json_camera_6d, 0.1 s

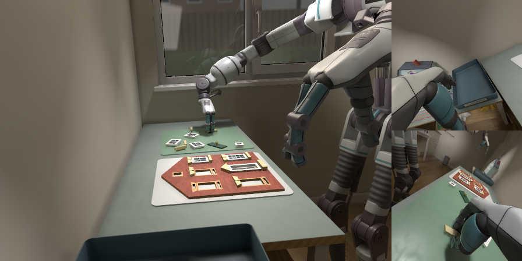R 81 -11 1493, 5 96 26, 6 26 -96, 19, tips 22 37 153, 30 77 154, 6 77 154. L 206 19 394, 4 96 26, 95 -12 28, 119, tips 21 13 152, 30 -130 154, 6 -130 154. Base. Camera 418, -5 -96 -26
{"right": {"position": [0.081, -0.011, 1.493], "rotation": [0.997, -0.060, 0.047, 0.060, 0.257, -0.965], "gripper": 0.019, "thumb": [0.022, 0.037, 0.153], "index": [0.030, 0.077, 0.154], "middle": [0.006, 0.077, 0.154]}, "left": {"position": [0.206, 0.019, 0.394], "rotation": [-0.304, -0.238, 0.923, 0.952, -0.120, 0.282], "gripper": 0.119, "thumb": [0.021, 0.013, 0.152], "index": [0.030, -0.130, 0.154], "middle": [0.006, -0.130, 0.154]}, "base": [0.000, 0.000, 0.000]}

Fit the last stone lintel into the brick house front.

{"right": {"position": [0.081, -0.009, 1.493], "rotation": [0.997, -0.059, 0.047, 0.061, 0.258, -0.964], "gripper": 0.013, "thumb": [0.022, 0.040, 0.153], "index": [0.030, 0.073, 0.154], "middle": [0.006, 0.072, 0.154]}, "left": {"position": [0.206, 0.019, 0.394], "rotation": [-0.303, -0.237, 0.923, 0.952, -0.122, 0.281], "gripper": 0.119, "thumb": [0.021, 0.013, 0.152], "index": [0.030, -0.130, 0.154], "middle": [0.006, -0.130, 0.154]}, "base": [0.000, 0.000, 0.000]}
